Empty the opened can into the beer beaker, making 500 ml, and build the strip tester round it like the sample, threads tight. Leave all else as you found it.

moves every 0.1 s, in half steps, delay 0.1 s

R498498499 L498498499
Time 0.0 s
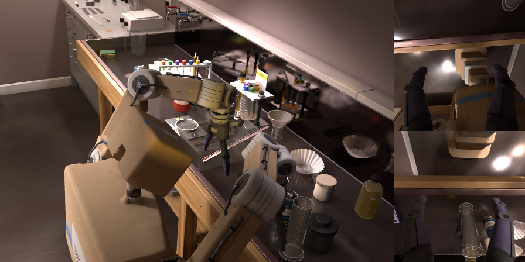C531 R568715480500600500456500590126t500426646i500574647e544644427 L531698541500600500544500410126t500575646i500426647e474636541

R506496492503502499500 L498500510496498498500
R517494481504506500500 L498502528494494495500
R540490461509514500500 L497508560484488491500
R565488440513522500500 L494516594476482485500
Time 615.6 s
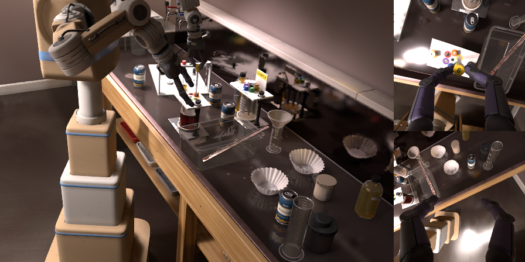C531 R508645551554582517503518402084t500449646i500550646e427605516 L516682701515598514569500427016t500516645i500484646e479590732

L497498505
hold
hold
L496500503
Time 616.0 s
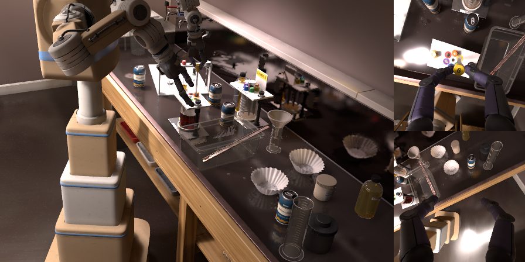C531 R508645551554582517503518402084t500449646i500550646e427605516 L516682702515598514569500427016t500516645i500484646e479590733

L497504501
L498510499
L498516499
L497524501
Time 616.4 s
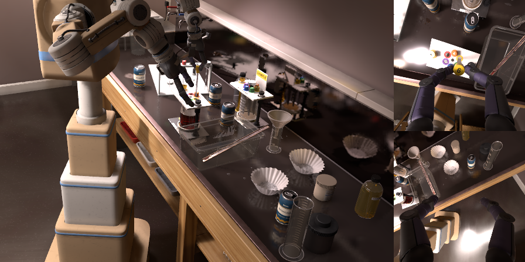C531 R508645551554582517503518402084t500449646i500550646e427605516 L516684701515598514569500427016t500516645i500484646e479591732

L496534503
L496556503
L496580503
L496594503
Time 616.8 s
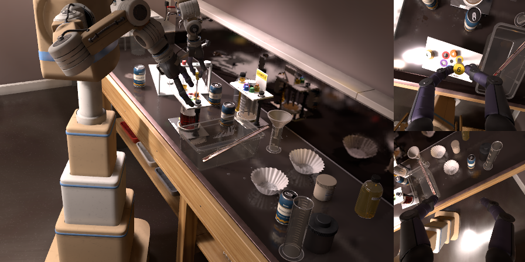C531 R508645551554582517503518402084t500449646i500550646e427605516 L516694701515598514569500427016t500516645i500484646e481597731

L498590504
L498570504
L496544503
L495524502
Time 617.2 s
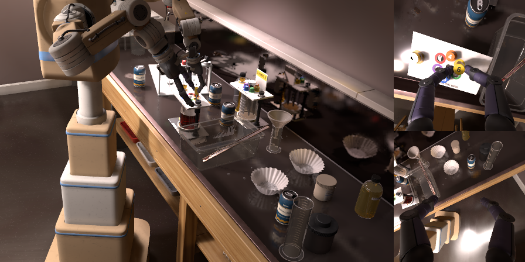C531 R508645551554582517503518402084t500449646i500550646e427605516 L516712701515598514569500427015t500516645i500484646e482611728

L496512503e501522498
hold
hold
hold
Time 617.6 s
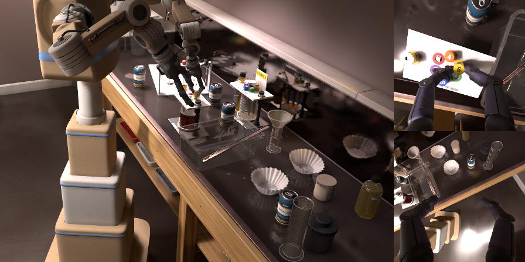C531 R508645551554582517503518402084t500449646i500550646e427606516 L516714701515598514569500427015t500516645i500484646e482614728

hold
hold
L497498501
L497502501
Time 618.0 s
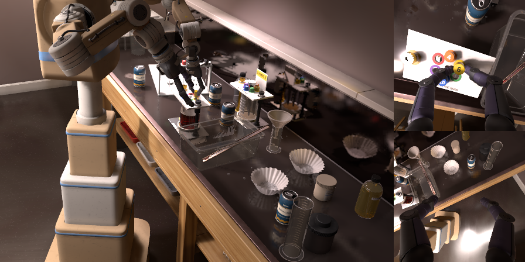C531 R508645551554582517503519402084t500449646i500550646e427606516 L516714701515598514569500427015t500516645i500484646e482614728

L495506502
L495508502
L496510503
L496510503
